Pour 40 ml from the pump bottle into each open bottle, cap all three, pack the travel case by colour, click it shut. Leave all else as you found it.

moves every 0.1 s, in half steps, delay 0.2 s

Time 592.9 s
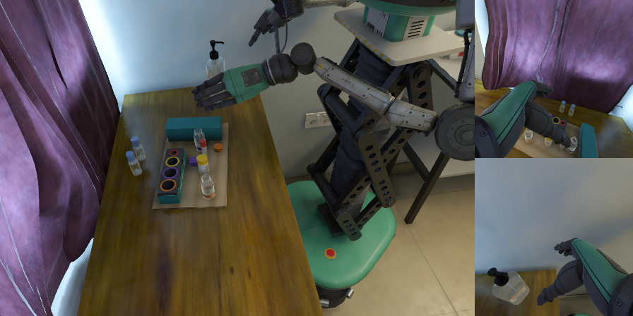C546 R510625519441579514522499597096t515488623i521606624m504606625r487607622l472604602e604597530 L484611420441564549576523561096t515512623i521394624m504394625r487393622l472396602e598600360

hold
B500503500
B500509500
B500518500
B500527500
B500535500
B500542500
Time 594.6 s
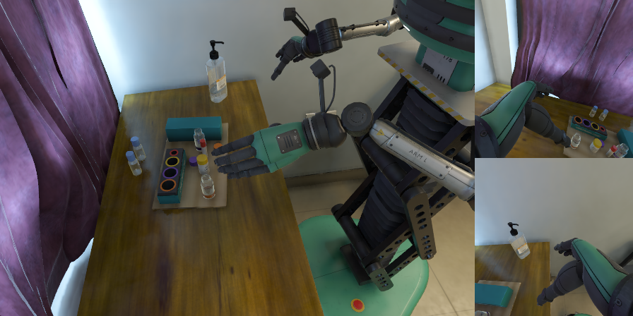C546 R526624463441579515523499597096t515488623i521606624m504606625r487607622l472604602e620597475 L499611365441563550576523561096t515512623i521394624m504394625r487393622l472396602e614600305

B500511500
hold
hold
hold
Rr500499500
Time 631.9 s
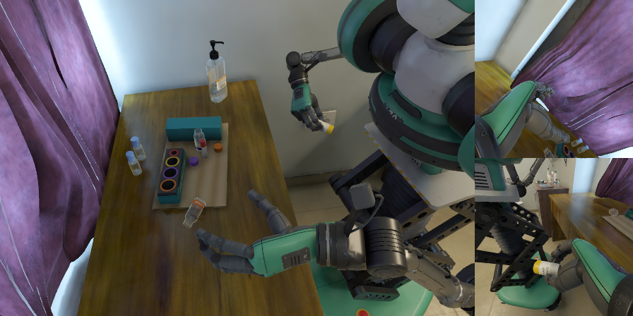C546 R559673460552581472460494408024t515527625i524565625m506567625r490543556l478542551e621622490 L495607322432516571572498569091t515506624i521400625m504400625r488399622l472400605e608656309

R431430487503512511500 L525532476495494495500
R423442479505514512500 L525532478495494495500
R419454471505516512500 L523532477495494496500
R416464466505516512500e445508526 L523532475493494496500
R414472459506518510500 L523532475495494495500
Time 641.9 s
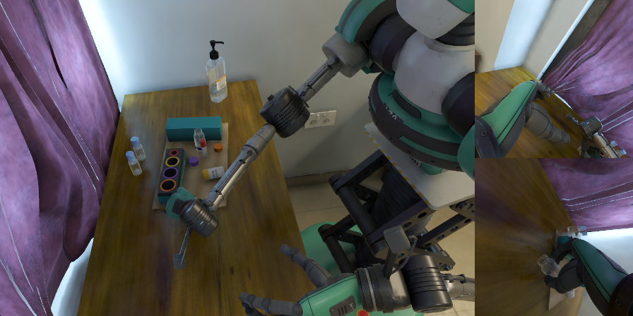C546 R462681377524584549410500544028t515525624i524568625m506568625r490540562l479539556e524624409 L508626308426531560563501578091t515506624i521400625m504400625r488399622l472400605e633653312

Rr500500497l500501498
hold
hold
Rr499501498l500501498
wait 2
Rr500502499l500501499
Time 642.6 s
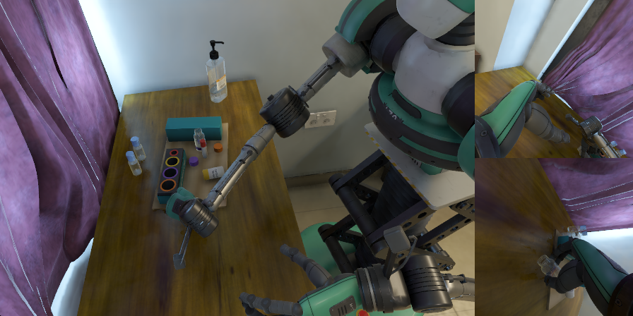C546 R462681377524584549410500544028t515524624i523567625m506567625r490541557l478541552e524624409 L508626308426531560563501578091t515506624i521400625m504400625r488399622l472400605e633653312

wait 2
R500496500
R499474502e487492515
R501450502498500501500e475486530
R508442502489502511500e473496553
R514446502479506523500e476506570
R521464506471510531500e482514580
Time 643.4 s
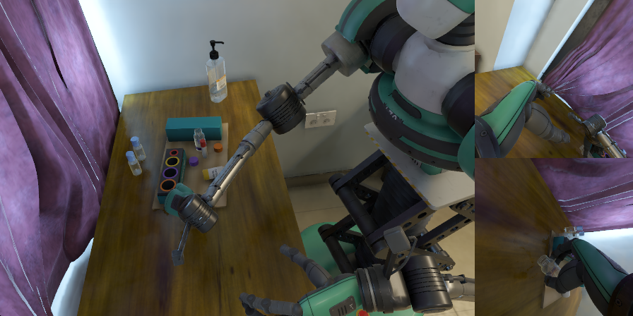C546 R462675377523584548410500544028t515524624i523567625m506567625r490543556l478542551e522623413 L508626308426531560563501578091t515506624i521400625m504400625r488399622l472400605e633653312

R525484507465510536500e495526579
R526496505464510540500e509536573
R526498505462512539500
R526498505462512539500
R526498505464510540500
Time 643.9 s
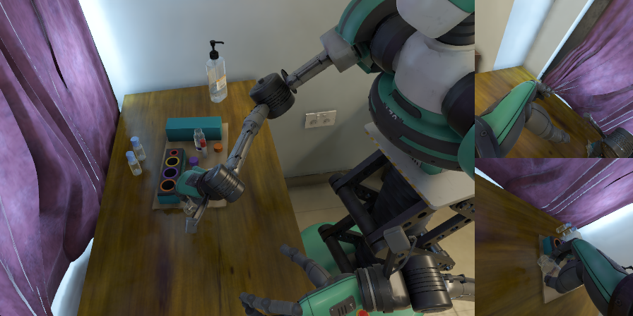C546 R467667377497598522416486552028t515524624i523567625m506567625r490543556l478542551e519628433 L508626308426531560563501578091t515506624i521400625m504400625r488399622l472400605e633653312

R526498503463510537500
R526500505461510537500
R526500505459508534500e530524550
R524502505457506534500e530520550
R524502505455506533500e535520545
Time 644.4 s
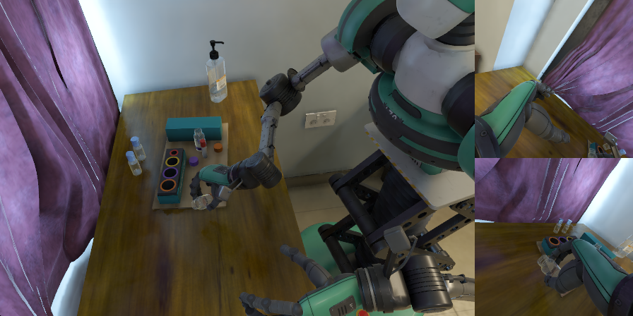C546 R472666377462592489429479567028t515524624i523567625m506567625r490543556l478542551e527638448 L508626308426531560563501578091t515506624i521400625m504400625r488399622l472400605e633653312

R524504505454508531500e536520541
R524502503454508531500e538520535
R524504503455506533500t500514496e548526528
R523510500455506533500e561534521
R520516502458506530500e567538512
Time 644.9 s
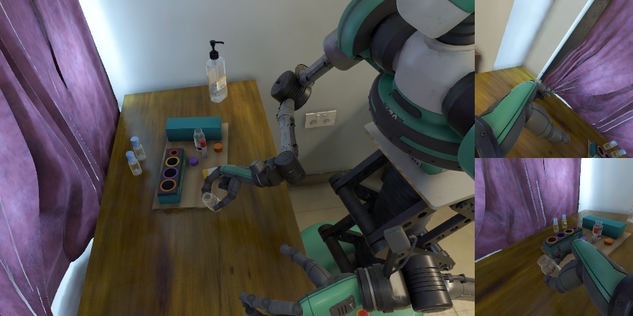C546 R477666377436565459439489579028t515524624i523567625m506567625r490543556l478542551e536644460 L508626308426531560563501578091t515506624i521400625m504400625r488399622l472400605e633653312

R514528502474504520500e560532502
R506536500490502507500e543522495
R501524498e522512496
R500508500
hold
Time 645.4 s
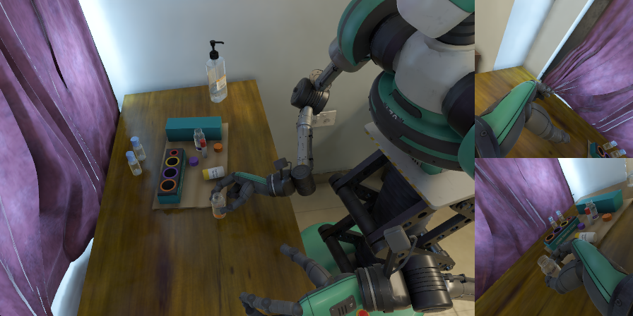C546 R481671377423536448444500583028t514524624i523567625m506567625r490543556l478542551e552652462 L508626308426531560563501578091t515506624i521400625m504400625r488399622l472400605e633653312

hold
R500506500501500498500
R498514499503500497500
R498516499503500497500
R500512500
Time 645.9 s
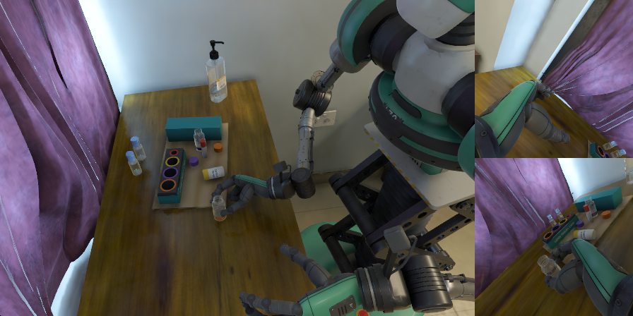C546 R481673377423537448444500583028t514524624i523567625m506567625r490543556l478542551e552652461 L508626308426531560563501578091t515506624i521400625m504400625r488399622l472400605e633653312

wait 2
R500500500
hold
Rt501511498i500495499m500495498
R500500500t500504500i500498500m500498500
R500502500t500499500i500501500m500501500e511504499
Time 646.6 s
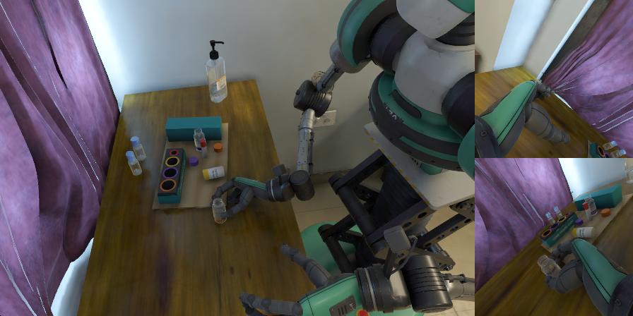C546 R481675377423538448444500583028t514524624i523567625m506567625r490543556l478542551e552653461 L508626308426531560563501578091t515506624i521400625m504400625r488399622l472400605e633653312

Rt500499500i500501500e511504499
Rt500498500i500502500m500502500
Rt500498500i500502500m500503500
Rt500495500i500507500m500506500r500499501l500499501
Rt500490500i500511500m500511500r500499502
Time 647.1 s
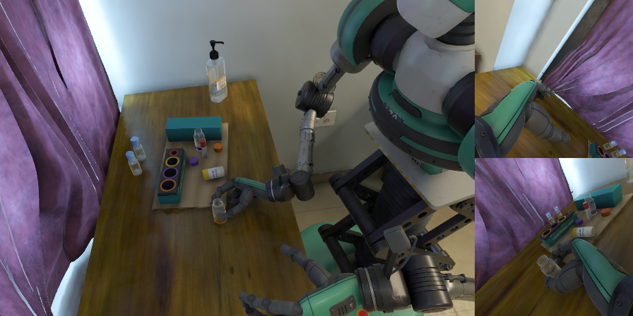C546 R481675377423538448444500583033t514522624i524569626m506570625r490543556l478542551e554653461 L508626308426531560563501578091t515506624i521400625m504400625r488399622l472400605e633653312

R502496501t500492500i500510500r500498506l501498505
R510480507r500499504l501499503e514502508
R520462518502498499500l501499506e517500521
R519450536519494497500r500498503
R510446553536490498500r500498503l500499504
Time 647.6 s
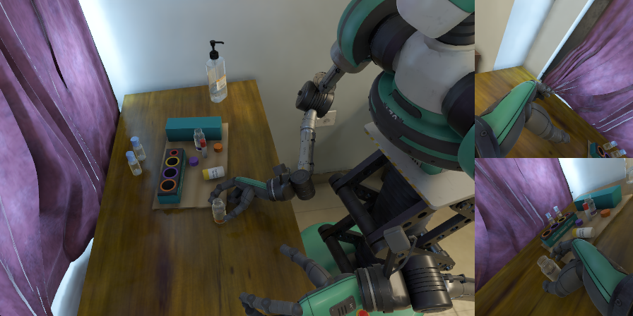C546 R482674378423538448444500583053t514513624i524580626m506581625r490541561l478540554e555653461 L508626308426531560563501578091t515506624i521400625m504400625r488399622l472400605e633653312

R493460562553484496500r500499503l500500502
R478478564564480493500l500500501e468452564
R472484565568480494500r500501501e463446558
R472486563568480494500r500501501e468444554
R472486563569480492500r500501501e474442549
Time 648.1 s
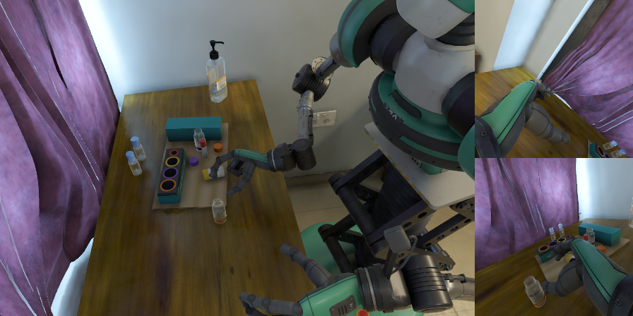C546 R483663392431559458434473570054t514512624i524581626m506581625r490539564l478539559e552646476 L508626308426531560563501578091t515506624i521400625m504400625r488399622l472400605e633653312

R472486563569480492500e477440545
R473486561565476489500r500500501
R472488563563474482500
R472488563559472475500
R472488563556470470500
